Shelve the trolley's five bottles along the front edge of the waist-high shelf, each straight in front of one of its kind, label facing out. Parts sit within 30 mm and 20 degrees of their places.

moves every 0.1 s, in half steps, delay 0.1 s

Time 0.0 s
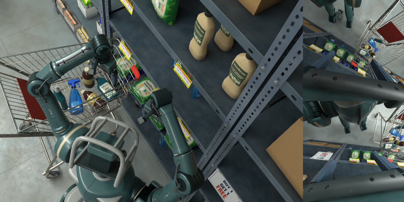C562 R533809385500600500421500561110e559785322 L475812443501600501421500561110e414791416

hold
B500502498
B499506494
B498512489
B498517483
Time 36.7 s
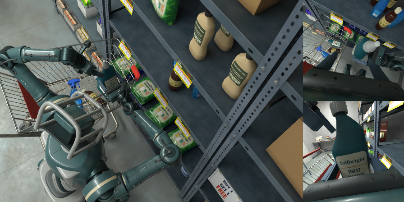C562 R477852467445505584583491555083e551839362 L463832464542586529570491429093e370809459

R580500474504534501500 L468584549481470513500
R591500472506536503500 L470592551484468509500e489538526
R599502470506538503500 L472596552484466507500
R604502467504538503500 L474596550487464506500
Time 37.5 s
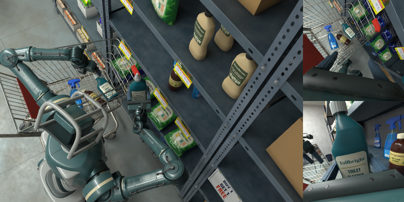C562 R517854453496498600600493504083e554826340 L453872485519596522595487473093e367825470

R607504451504538503500 L484600540490462500500
R606504447504538503500 L485600538492462500500
R606508443504538503500 L487602536492462499500
R603508440504538503500e502508447 L488600532493462497500
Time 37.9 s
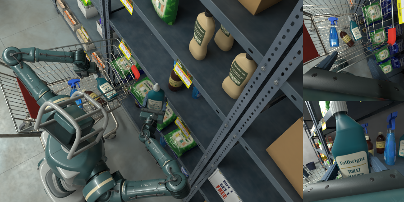C562 R540855442524496597597496476083e555827328 L450894494514597518599486501093e368827472

R600508435504538503500e499506451 L491600529492462499500
R592508434502538502500e499512451 L493598525490462498500
R591510430502538502500e502530445 L494602523490462498500
R585510426502538502500e502536447 L494600519492462499500
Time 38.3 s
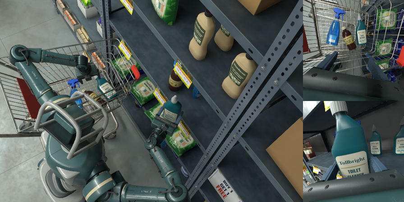C562 R560858427550495587587498450083e555830316 L448916500511598514594485530093e372833479

R577510425502538502500e501538451 L497600516492464499500
R569510425500538502500e500536457 L499602514492464499500
R561510426500538502500e498526467 L502604513492464500500
R552510430499536504500e496514479 L502600509493464503500
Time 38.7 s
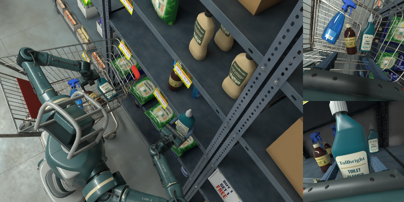C562 R577861411572496569569500428083e555837306 L448938503509599510582487555093e376847486

R542510439497534504500e496502491 L503594505493466503500
R531506453498530502500 L504584503493470503500
R520502469498526500500 L502570500495474503500
R511500484498520500500 L500554500497482504500
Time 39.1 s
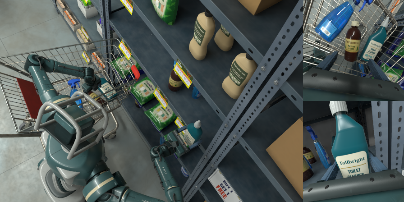C562 R585863399587499550550501413083e555839302 L449958504505600506567492574093e380865489

R505500493498512502500 L500538500498490502500
R503498496500508500500 L500522500
L500508500500498500500
R500498500500500500500
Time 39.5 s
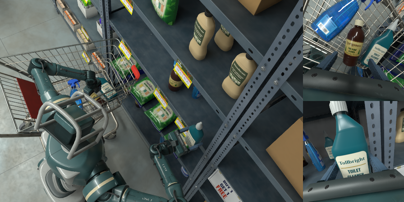C562 R586863397591500542542500409083e556838306 L449965504503600505561494579093e382872489

hold
hold
hold
R498496502
R498494502
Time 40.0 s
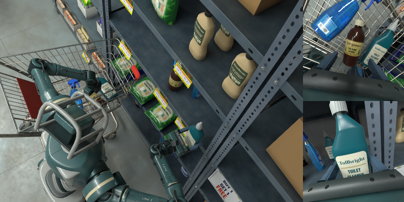C562 R586863397591500542542500409083e556838306 L449965504503600505561494579093e382873489

hold
hold
hold
R510498510
R527500521500500498500
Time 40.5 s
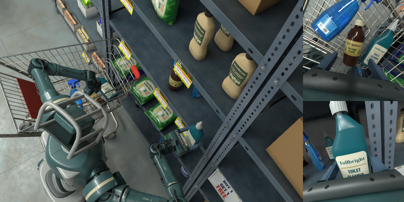C562 R586863397591500542542500409083e556838306 L449965504503600505561494579093e382873489

R544500537500502498500
R558500548
R564502551e508496546
R564504547
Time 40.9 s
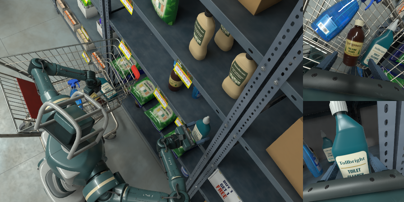C562 R597864406591500541541500409083e557839312 L449965504503600505561494579093e382872489

R557504541 L500500500
R549506534
R534514523
R520524512500500498500
